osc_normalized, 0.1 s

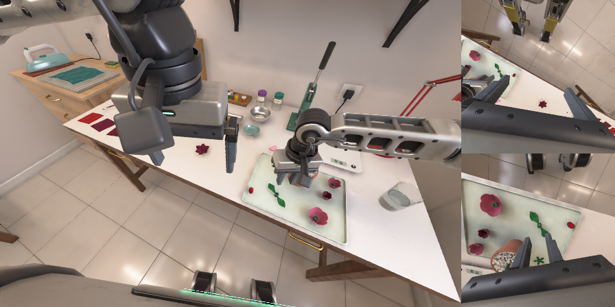R 386 -129 894, 0 0 -100, -17 99 0, 28. L 265 89 1111, 0 0 -100, 0 100 0, 110. Base. Camera 117 9 1307, 65 8 -75, 12 -99 0

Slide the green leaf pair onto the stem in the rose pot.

[0.006, 0.004, -0.117, -0.001, -0.007, 0.028, 0.48, 0.000, 0.000, 0.000, 0.000, 0.000, 0.000, -1.00, 0.000, 0.000, 0.000]
